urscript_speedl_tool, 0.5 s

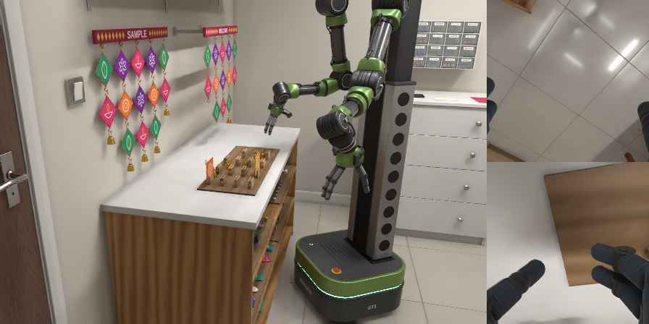R 141 549 2131, -30 95 9, -28 0 -96, 42, tips 0 -30 145, 12 29 147, -12 29 147. L 336 523 1250, 0 100 0, 95 0 32, 126, tips 0 75 145, 12 -74 147, -12 -74 147. Base. Camera 1423, 0 32 95, 100 -1 0

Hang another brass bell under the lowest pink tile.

speedl(in_tool([0.001, 0.001, -0.001, 0.00, 0.00, 0.00]), a=5) # right
rq_move(170) # right
set_thumb([0.000, 0.000, 0.000]) # right
set_index([0.000, 0.000, 0.000]) # right
set_middle([0.000, 0.000, 0.000]) # right
speedl(in_tool([-0.001, 0.000, 0.001, 0.00, 0.00, 0.00]), a=5) # left
rq_move(0) # left
set_thumb([0.000, 0.000, 0.000]) # left
set_index([0.000, 0.000, 0.000]) # left
set_middle([0.000, 0.000, 0.000]) # left
set_base([0.144, 0.214, -0.048])
